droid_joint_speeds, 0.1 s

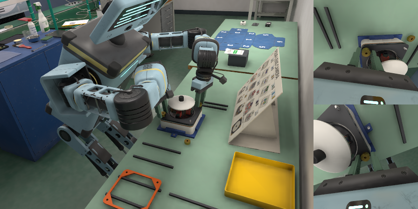R joints 133 26 -95 134 -90 81 -52, 339 -56 84, 9 8 -99, -34 -93 -11, 31. L joints 123 25 -87 101 98 -90 57, 476 60 85, -9 -8 -99, -31 -94 10, 31. Torso joints 335. Base. Camera 668 -869 700, -33 77 -55, 93 35 -7

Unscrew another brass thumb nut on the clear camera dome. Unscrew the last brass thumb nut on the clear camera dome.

[-0.05, 0.02, 0.06, 0.05, -0.04, 0.03, 2.13, 0.72, -0.09, 0.00, 0.11, 0.02, -0.09, -0.10, -2.10, 0.72, -0.001, 0.000, 0.000, 0.00]
